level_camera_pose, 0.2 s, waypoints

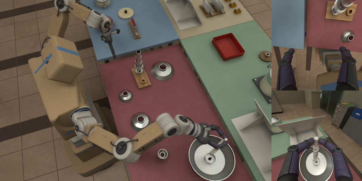R 361 991 300, 89 43 -15, -16 0 -99, 7, tips 0 -14 145, 0 10 145. L -207 1146 967, 2 100 1, 45 0 -89, 126, tips 0 75 146, 0 -74 147. Base. Camera 2153, -3 87 49, 100 3 0
R590748325589543485484500401007t500500500i500500500 L448786492502600501545500411126t500500500i500500500 B500500500

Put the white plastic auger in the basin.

R592752322588542479478499403000t500513494i500482491
